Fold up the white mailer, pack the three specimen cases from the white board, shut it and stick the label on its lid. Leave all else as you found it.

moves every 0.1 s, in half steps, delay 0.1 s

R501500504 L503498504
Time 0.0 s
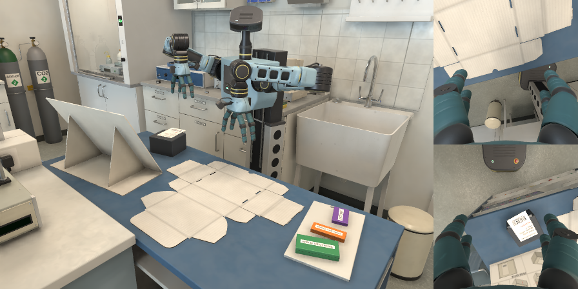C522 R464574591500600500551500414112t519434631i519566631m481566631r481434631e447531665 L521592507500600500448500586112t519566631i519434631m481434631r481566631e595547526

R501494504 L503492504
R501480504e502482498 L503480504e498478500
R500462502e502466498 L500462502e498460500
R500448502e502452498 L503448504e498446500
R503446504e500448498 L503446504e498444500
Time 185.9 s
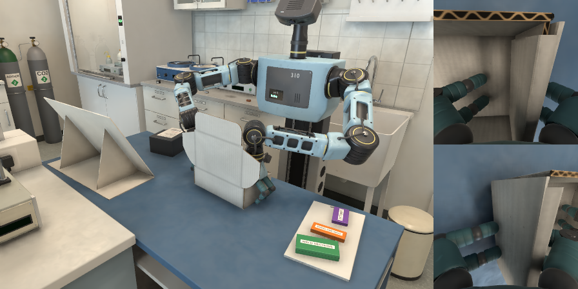C522 R497628492533589469565455439013t519484607i519513606m481513606r481486603e469563584 L530630459502600498572497430050t519533616i519467616m481467616r481533616e605582455

R501498501 L501502501m500499501
R500496503 L503510500497500497500m500500501
R500494503 L506516500496500496500m500501500
R497494503499498499500 L507518499i500497501
hold
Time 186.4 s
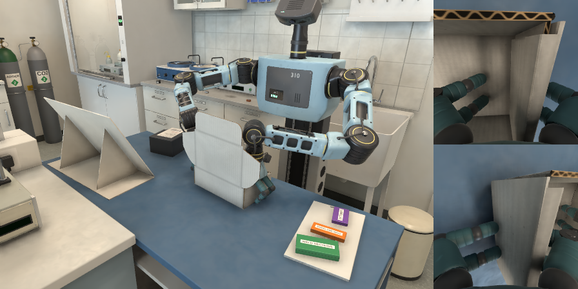C522 R497628492533589469565455439013t519484607i519513606m481513606r481486603e469563584 L530630459502600497572497430050t519533616i519467616m481467617r481533616e605582456

hold
R499494501
hold
hold
Lm500499500
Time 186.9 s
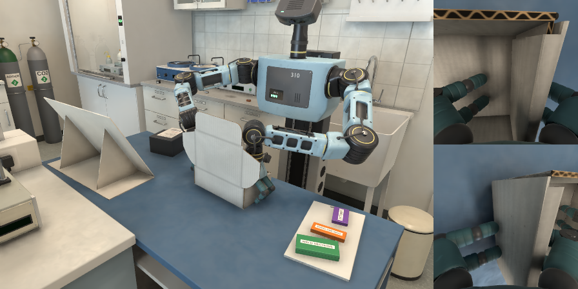C522 R497628492533589469565454439013t519484607i519514606m481513606r481487603e469563584 L530630460502600498572497430049t519533616i519467616m481467616r481533616e605582456

hold
R501500499500500500500 L501500499500500500500i500496502
Lm500499501
hold
Ri500496496 L501500501
hold
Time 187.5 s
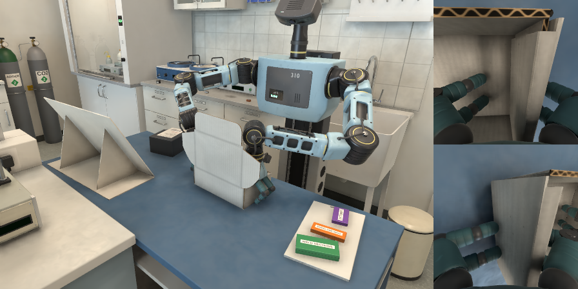C522 R497628492533589469565455439013t519484607i519513605m481513605r481487603e469563583 L530630459502600498572498430050t519533616i519466617m481467616r481533616e605582455

R503496503 L503502503
R501496504 L507510502497500497500
R501494504i500495496 L508516500494500497500
L508518500495498494500
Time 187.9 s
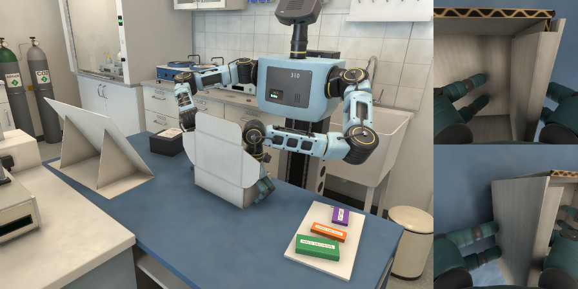C522 R497628492533589469565455439013t519484607i519513606m481513605r481487603e469563584 L530630459502600498572497430050t519533616i519466617m481467617r481533616e605582455

R498494504 Lm500500499
L508518500496500496500
hold
Ri500495495
R499494501
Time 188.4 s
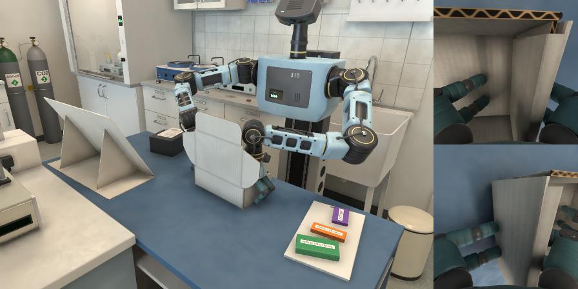C522 R497628492533589469565455439013t519484607i519514606m481513606r481487604e469563584 L530630460503600497572496431049t519533616i519467616m481468616r481533616e605582456

Ri500496495 Lm500499501
hold
R503500500500500500500 L503500500500500500500
hold
Rt500501498 Lm500498501
Ri500496496 L501500501i500496502m500499501
Rm500496496
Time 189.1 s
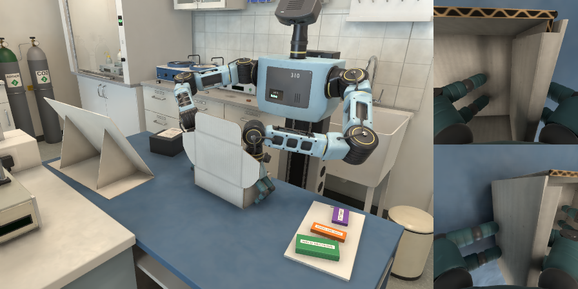C522 R497628492533589469565455438013t519484607i519513605m481513605r481487603e469563584 L530630460502600498572497431050t519533616i519467616m481467616r481533616e605583456

Rr500503499
R501500501t500499499i500499499m500499498r500501501 Li500497501
R501504501t500498500i500501500m500500499r500499502
R501506501t500498500i500502500m500501500r500498503 Li500498501m500500499
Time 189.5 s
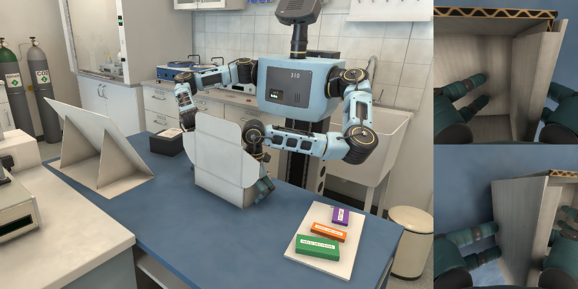C522 R497628492533589469565455438014t519484607i519514605m481513605r481486603e469563584 L530630460502600498572497431051t519533616i519466617m481466617r481533616e605582456

R501508501t500498500i500502500m500502500r500498502
R501510501t500504499i500496499m500495499r500504500
R501510501t500504499i500496499m500495499r500504500 Li500499500
hold
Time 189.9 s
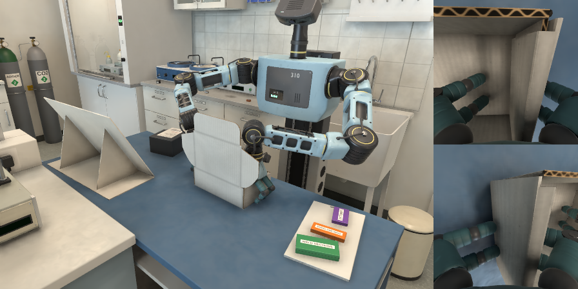C522 R497629492533589469565455439017t519482607i519515606m481515606r481485605e470563584 L530630460502600498572497431051t519533616i519465617m481467616r481533616e605582456

Rt500501500i500498500m500498500r500502501 Li500500499
R501500501
hold
hold
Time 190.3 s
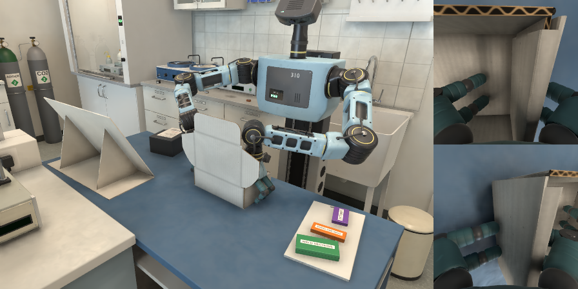C522 R497629492533589469565455439013t519485607i519514606m481514607r481487605e470563584 L530630460503600497572496431050t519533616i519466617m481467616r481533616e605582456

R503500500m500497499 Li500499500
hold
Ri500499499 L501498501i500499500
R501504501m500498499r500501501 Li500500499
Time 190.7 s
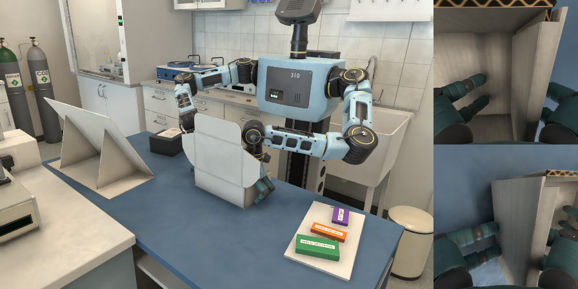C522 R497629492533589469565455439013t519485607i519514607m481514607r481487606e470563583 L530630460503600497572496431050t519533616i519467617m481467616r481533616e605582456

R501506501t500499501r500500501 Li500501500
R501510501m500499499
R501514501i500499500
R501516501i500500501
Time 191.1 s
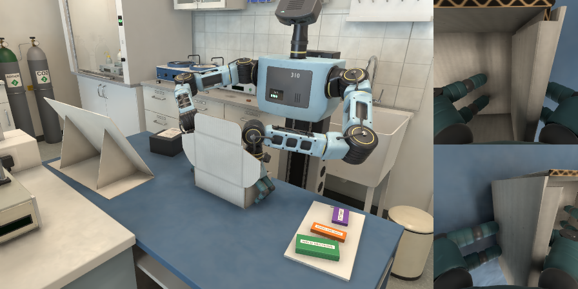C522 R497630492533589469565455439014t519484607i519514606m481514607r481487606e470564583 L530630460503600497572496431049t519533616i519467616m481467616r481533616e605582456

R501516501
R500516503i500499500
R500518503i500499499
R500520503i500500499m500499500
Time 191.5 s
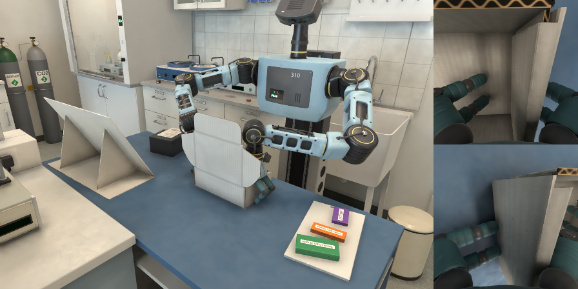C522 R497630492533589469565455439014t519484608i519514607m481514607r481487606e470564583 L530630460502600497572496431049t519533616i519467616m481467616r481533616e605582456

R500522503r500499501 Li500499500
hold
hold
Rr500500501
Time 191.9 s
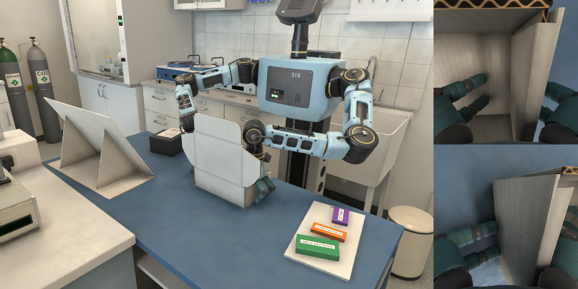C522 R497631492532589469565455439014t519484608i519515607m481514607r481486606e470564583 L530630460502600497572496431049t519533616i519467616m481467616r481533616e605582456

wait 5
R501522504
hold
hold
R498508504 L500504500
R497496506499498499500m500499500 L500506500
R497488506497498497500t500499500i500501500m500501500r500499500 L500508500
R497482506496498496500t500497500i500503500m500503500r500497500 L500508500
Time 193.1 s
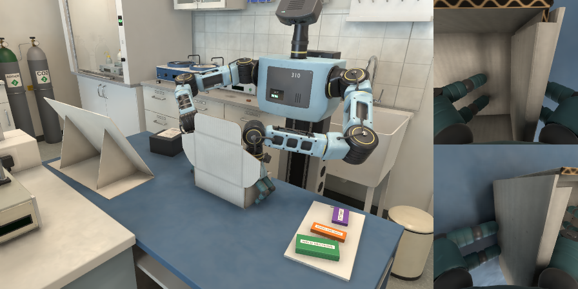C522 R497631492532590470566456439015t519484608i519515607m481515608r481486607e470564583 L530631460502600498572497431050t519533616i519467616m481467616r481533616e605583456

R497480506495498494500 L501508501
R500484503493500493500t500503501i500502502m500501501r500501502
R501490501495500494500t500503499i500496499m500495498r500503500 Lm500499501
R500496500495500494500t500506496i500489494m500488493r500509495 Li500498501
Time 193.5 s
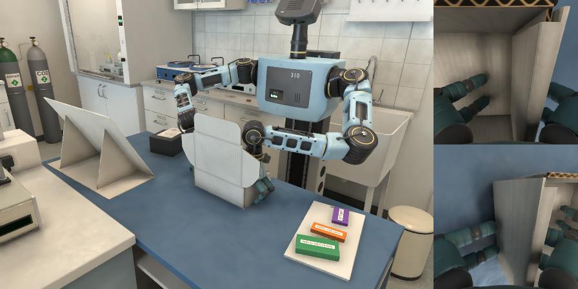C522 R496628493535588468565453440020t519482608i519518608m481518609r481484607e469564585 L530631460502600498572497431049t519533616i519468616m481468616r481533616e605583456

Rt500508494i500484489m500483488r500514490 Lm500498501
R499500501i500487491m500487490r500511492
Rt500503497i500492494m500491493r500508495 Li500498501
Rt500500499i500496497m500495496r500504498 Lm500498501
Rt500497501i500501500m500500499r500499501 Li500497501
hold
